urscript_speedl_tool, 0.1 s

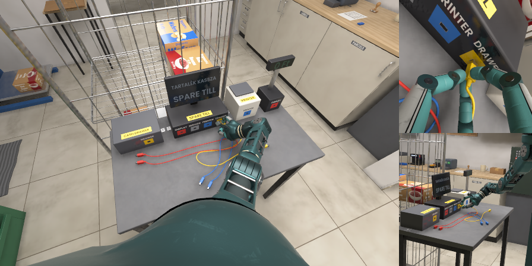R 125 713 562, -28 60 75, 80 -29 53, 8, tips 0 -8 152, 14 8 151, -11 6 153. Base. Head 11 54. Camera 765, 0 81 58, 100 0 0

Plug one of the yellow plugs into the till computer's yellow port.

speedl(in_tool([-0.012, -0.005, 0.009, 0.00, 0.00, 0.00]), a=5)
rq_move(255)
set_thumb([0.000, 0.000, 0.000])
set_index([0.000, 0.000, 0.000])
set_middle([0.000, 0.000, 0.000])
set_base([0.000, 0.000, 0.00])
set_head([0.00, 0.00])
